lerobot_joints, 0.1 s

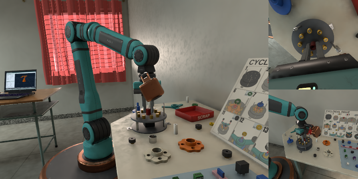R joints 33 -15 127 0 67 54, 410 -232 75, 0 -1 -100, 100 4 0, 19. Camera 491 -923 282, -19 97 -17, 98 18 -6
{"j1.pos": 33.5, "j2.pos": -14.7, "j3.pos": 127.1, "j4.pos": -0.3, "j5.pos": 67.4, "j6.pos": 54.4, "grip.pos": 17}

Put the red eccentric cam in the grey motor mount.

{"j1.pos": 33.5, "j2.pos": -14.6, "j3.pos": 127.4, "j4.pos": -0.2, "j5.pos": 66.9, "j6.pos": 54.3, "grip.pos": 0}
